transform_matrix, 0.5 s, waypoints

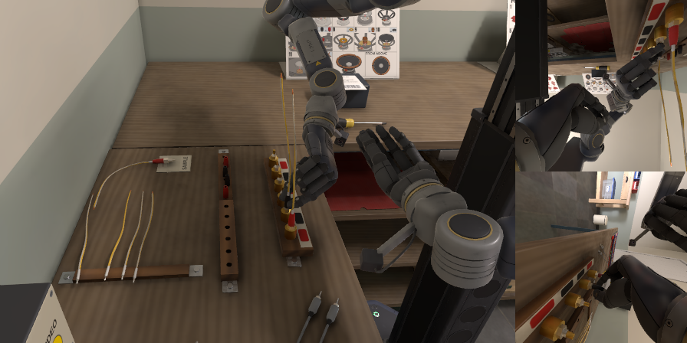R 311 5 64, 74 28 -61, -36 93 0, 1, tips 15 36 124, 16 57 126, 6 45 63, -10 42 56, -22 41 51. L 204 33 196, 34 -82 46, 48 57 66, 0, tips 15 -41 123, 22 -51 126, 4 -50 125, -12 -51 122, -27 -53 109. Base. Camera 466 542 493, -14 -82 -56, -99 15 3
right matrix: -0.574 -0.357 0.737 0.311 -0.218 0.934 0.283 0.005 -0.789 0.002 -0.614 0.064; gripper: 0.001; thumb: 0.015 0.036 0.124; index: 0.016 0.057 0.126; middle: 0.006 0.045 0.063; ring: -0.010 0.042 0.056; little: -0.022 0.041 0.051
left matrix: 0.809 0.481 0.336 0.204 0.000 0.572 -0.820 0.033 -0.587 0.664 0.463 0.196; gripper: 0.000; thumb: 0.015 -0.041 0.123; index: 0.022 -0.051 0.126; middle: 0.004 -0.050 0.125; ring: -0.012 -0.051 0.122; little: -0.027 -0.053 0.109
base: 0.000 0.000 0.000

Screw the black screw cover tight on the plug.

right matrix: -0.555 -0.431 0.711 0.313 -0.264 0.902 0.341 0.005 -0.789 0.002 -0.615 0.066; gripper: 0.000; middle: 0.006 0.045 0.062; ring: -0.010 0.042 0.057; little: -0.021 0.041 0.052
left matrix: 0.809 0.482 0.337 0.204 0.000 0.573 -0.820 0.033 -0.588 0.663 0.463 0.196; thumb: 0.015 -0.044 0.123; index: 0.021 -0.048 0.125; middle: 0.005 -0.049 0.124
